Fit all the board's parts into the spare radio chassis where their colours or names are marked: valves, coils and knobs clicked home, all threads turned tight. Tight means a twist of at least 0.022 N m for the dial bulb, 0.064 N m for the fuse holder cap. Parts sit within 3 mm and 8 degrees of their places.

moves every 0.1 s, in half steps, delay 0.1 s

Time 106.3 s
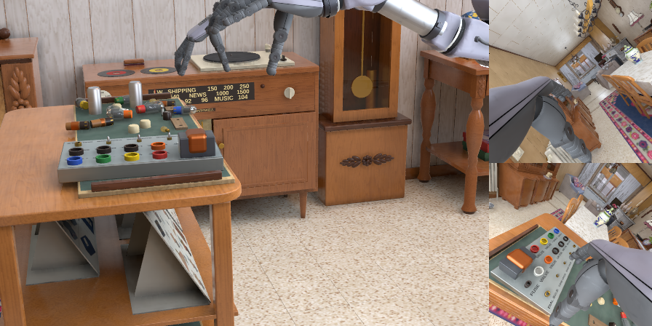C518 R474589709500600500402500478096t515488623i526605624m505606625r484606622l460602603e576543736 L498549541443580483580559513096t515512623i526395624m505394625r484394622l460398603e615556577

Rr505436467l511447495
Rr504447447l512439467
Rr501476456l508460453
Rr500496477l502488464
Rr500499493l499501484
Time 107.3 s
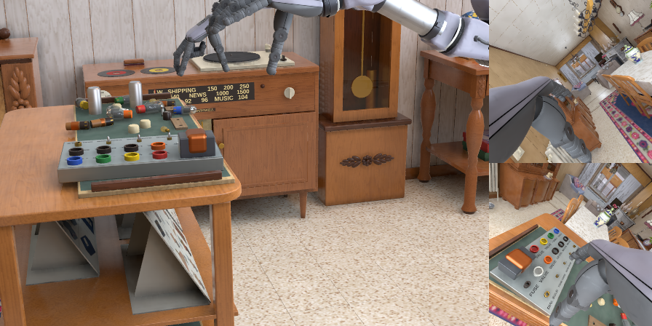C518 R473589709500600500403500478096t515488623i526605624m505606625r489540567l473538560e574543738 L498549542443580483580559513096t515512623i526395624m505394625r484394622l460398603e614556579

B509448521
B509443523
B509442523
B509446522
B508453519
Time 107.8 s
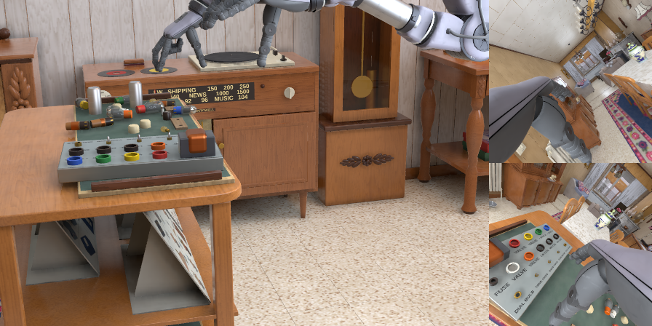C518 R458589725500600500404500471096t515488623i526605624m505606625r489540566l473537560e556543762 L495549559444580479578559519096t515512623i526395624m505394625r484394622l460398603e608556607

B506464514
B504476509
B501490505
B500492504
B500481508
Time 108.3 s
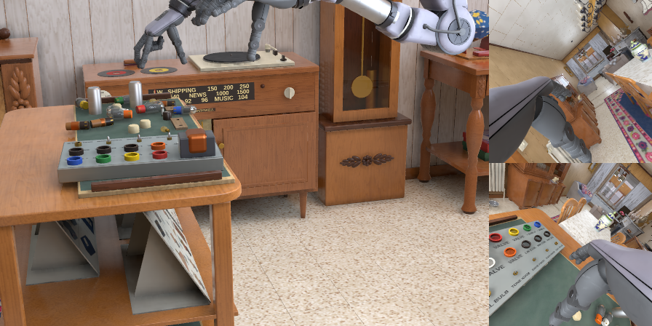C518 R445588736500600500406500465096t515488623i526605624m505606625r489540566l473537560e542543776 L491550574445580476577559523096t515512623i526395624m505394625r484394622l460398603e602556624

B501466513
B501452518
B501444522
B502441523
B502441523
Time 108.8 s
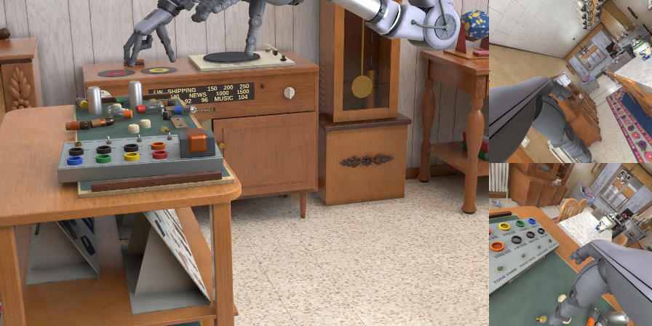C518 R435589747500600500408500460096t515488623i526605624m505606625r489540566l473537560e530543792 L490549587447580473576559527096t515512623i526395624m505394625r484394622l460398603e598556644

B502444522
B501453519
B501466514
B500480508
hold
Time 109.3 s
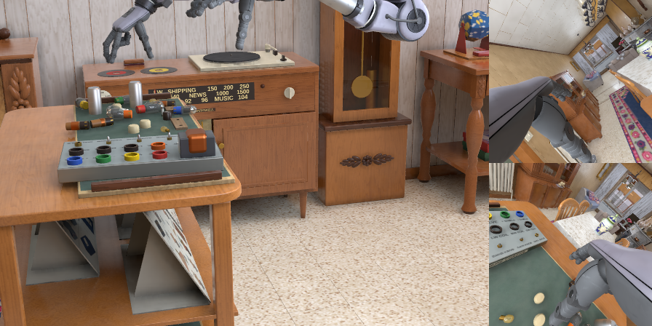C518 R419588762500600500411500454096t515488623i526605624m505606625r489540566l473537560e511543814 L486550606449580469573559533096t515512623i526395624m505394625r484394622l460398603e589556671

hold
hold
hold
hold
hold
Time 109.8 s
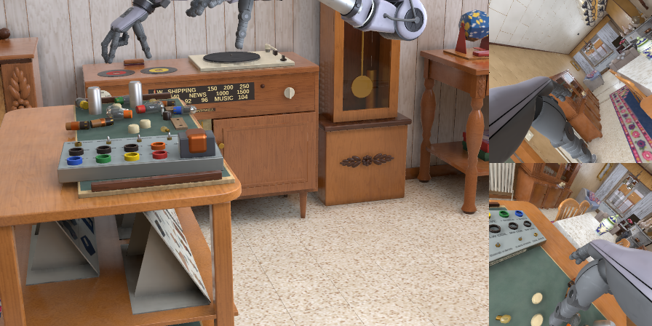C518 R418589762500600500412500453096t515488623i526605624m505606625r489540566l473537560e510543815 L486549607449580469573559533096t515512623i526395624m505394625r484394622l460398603e589556673

R500502500 L500502500
R500510500e500510500 L500510500e500510500
R500522500e500522500 L500522500e500524500
R500534500e500534500 L500534500e500536500
R500546500e502542496 L500546500e501540502
R500554500e503548493 L500554500e504542502
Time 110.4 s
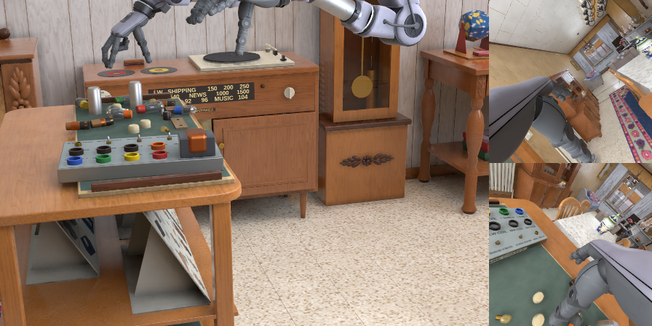C518 R418593762500600500412500453096t515488623i526605624m505606625r489540566l473537560e510547815 L486554607449580469573559533096t515512623i526395624m505394625r484394622l460398603e589560673

R500546500e501544497 L500546500e503542501
R500542500e500542500 L500542500e501540502
R500540500e500540500 L500542500e500540500
R500542500e500542500 L500544500e500542500
R500540500e498540501 L500538500e500542500
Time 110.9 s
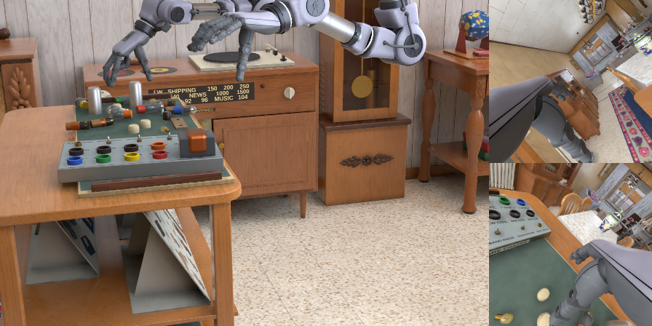C518 R418606762500600500412500453096t515488623i526605624m505606625r489540566l473537560e510559814 L486567607449580469573559533096t515512623i526395624m505394625r484394622l460398603e590572673

R500538500e499540503 L500536500e499540498
R500538500e501540502 L500538500e500540500
R500542500e500542500 L500542500e500540500
R500540500e500540500 L500540500e500540500
R500538500e499540503 L500538500e499542498
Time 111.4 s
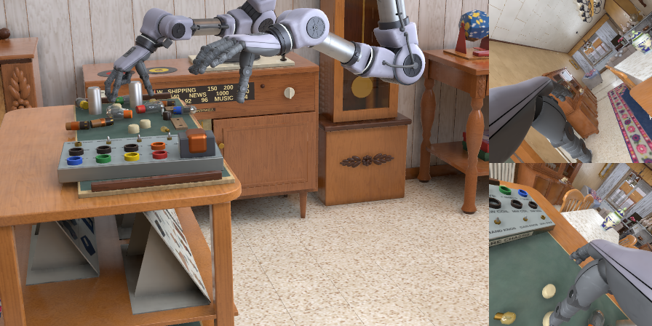C518 R418617762500600500412500453096t515488623i526605624m505606625r489540566l473537560e510570814 L486578607449580469573559533096t515512623i526395624m505394625r484394622l460398603e589583673

R500526500e496534509 L500526500e495542496
R500514500e497520507 L500514500e496526498
hold
hold
hold
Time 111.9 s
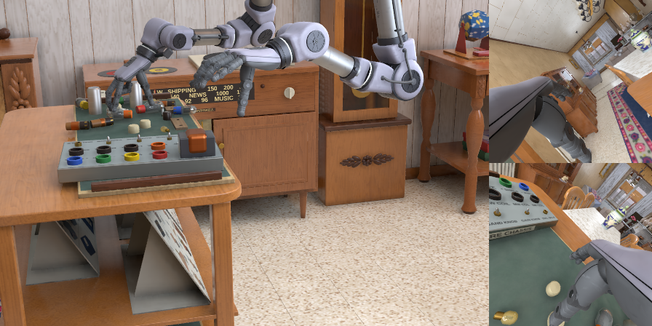C518 R418623762500600500412500453096t515488623i526605624m505606625r489540566l473537560e510577816 L486584607449580469573559533096t515512623i526395624m505394625r484394622l460398603e589591673

hold
R502512499t500501500i500499500m500499500
R503522498t500504501i500496501m500496500
R504524500t500507501i499493501m500492500
R503522501t500509501i499491501m500490500
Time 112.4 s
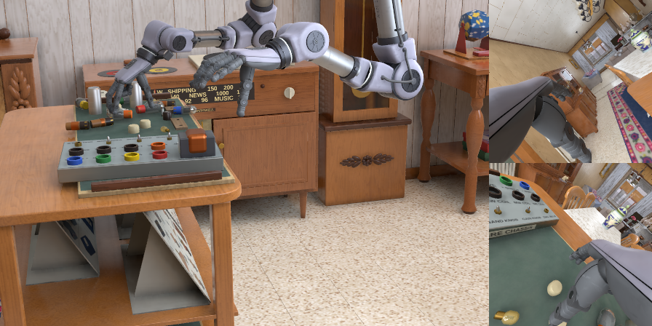C518 R419625762500600500412500453096t515489623i526604625m505605625r489540566l473537560e511578814 L486584607449580469573559533096t515512623i526395624m505394625r484394622l460398603e589590673

Rt500511501i499490500m500489500
Rt500511500i499490500m500489500
R500500500t500511500i499490500m500489500
Rt500511500i499489500m500489500
Rt500511500i499489500m500489500
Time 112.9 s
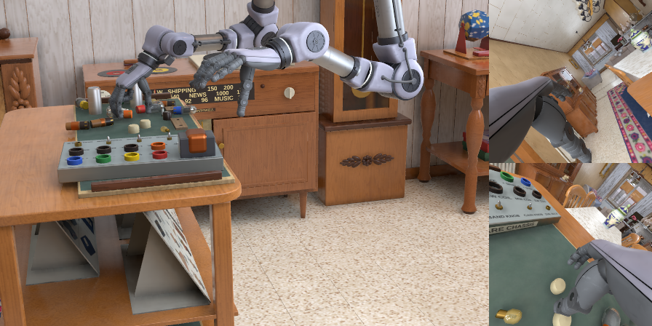C518 R419628762500600500412500453069t515505624i524588626m505589625r489540566l473537560e512579812 L486584607449580469573559533096t515512623i526395624m505394625r484394622l460398603e589590673

Rt500501500i500499500m500497500
Rt500510499i500497499m500495499r500500498l500500499
Rt500499500i500498500m500499500r500500499
Rt500503500i500495500m500495500
Ri500499500m500499500r500500501
